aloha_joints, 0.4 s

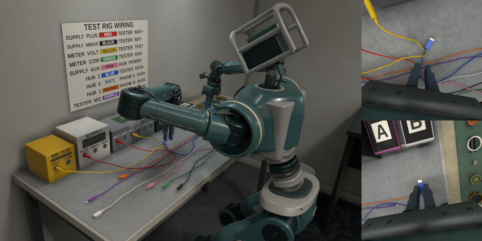R joints 122 64 -117 117 -84 79 -129, 431 -281 92, 18 1 -98, 0 -100 -1, 11. L joints 107 37 -103 118 -82 79 -127, 389 106 62, 6 -4 -100, -45 -89 0, 14. Torso joints 264. Base. Camera -304 1012 611, 53 -76 -38, -81 -59 4
[1.873, 0.650, -1.796, 2.066, -1.435, 1.378, -2.224, 0.13, 2.135, 1.109, -2.036, 2.044, -1.470, 1.385, -2.257, 0.10, 0.264, 0.000, 0.000, 0.000]

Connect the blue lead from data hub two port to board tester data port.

[1.866, 0.649, -1.801, 2.061, -1.435, 1.377, -2.212, 0.13, 2.135, 1.108, -2.036, 2.044, -1.469, 1.385, -2.257, 0.00, 0.264, 0.000, 0.000, 0.000]
